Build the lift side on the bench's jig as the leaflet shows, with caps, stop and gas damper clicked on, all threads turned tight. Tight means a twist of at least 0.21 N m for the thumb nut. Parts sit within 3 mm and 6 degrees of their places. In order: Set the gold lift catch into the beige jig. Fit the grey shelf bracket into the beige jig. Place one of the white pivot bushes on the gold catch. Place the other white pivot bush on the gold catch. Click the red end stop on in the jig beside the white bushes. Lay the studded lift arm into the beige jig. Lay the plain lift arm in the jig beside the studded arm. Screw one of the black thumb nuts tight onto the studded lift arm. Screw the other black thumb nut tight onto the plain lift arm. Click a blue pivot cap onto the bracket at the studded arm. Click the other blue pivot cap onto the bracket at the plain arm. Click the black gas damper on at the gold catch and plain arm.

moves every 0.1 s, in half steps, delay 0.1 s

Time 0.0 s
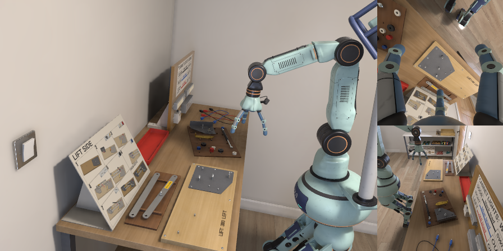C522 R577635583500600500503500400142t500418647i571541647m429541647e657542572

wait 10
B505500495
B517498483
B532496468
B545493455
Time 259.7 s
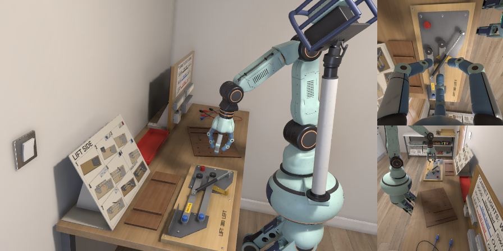C522 R544651559491599505573510432035t500475647i522513647m478512647e619542579

hold
hold
hold
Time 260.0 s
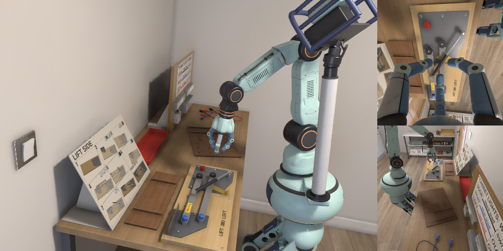C522 R544651559491599505573510432035t500475647i522513647m478512647e619542579

done
